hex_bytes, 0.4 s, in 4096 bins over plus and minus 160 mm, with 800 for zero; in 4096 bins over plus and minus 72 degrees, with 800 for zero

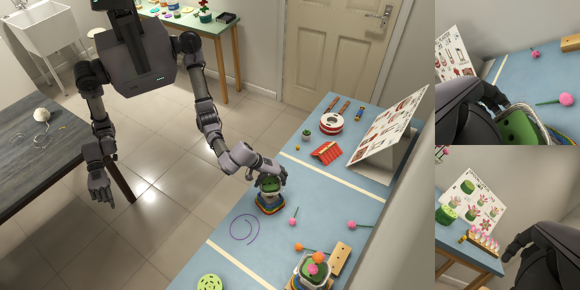R -546 932 609, 7 86 -50, 43 -48 -76, 32, tips 15 14 125, 23 79 126, 5 43 74, -11 40 66, -27 37 59. L 92 1000 692, -1 100 0, -100 -1 -8, 93, tips 15 14 122, 25 -96 125, 5 -94 125, -15 -97 122, -37 -89 109. Base. Camera 1151, -9 73 68, 99 13 0

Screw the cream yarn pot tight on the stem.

800800800800800800AC280080080080080080080080080080080080080080080081C80E8147FD805C932DC800800800800800800800800800800800800800800800800800800
